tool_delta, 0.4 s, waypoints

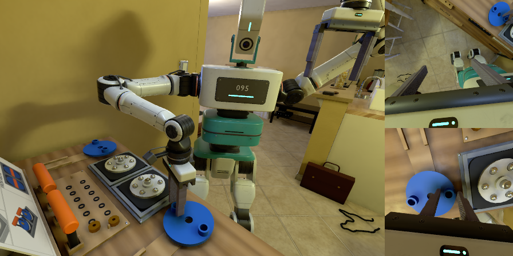R -21 431 431, 0 100 1, -46 -1 89, 47. L 419 23 560, 0 100 0, -100 0 3, 128. Base. Camera 1272, 3 37 93, 100 -7 0

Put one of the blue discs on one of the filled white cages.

R500500507500500500473 L500500500 B500500500
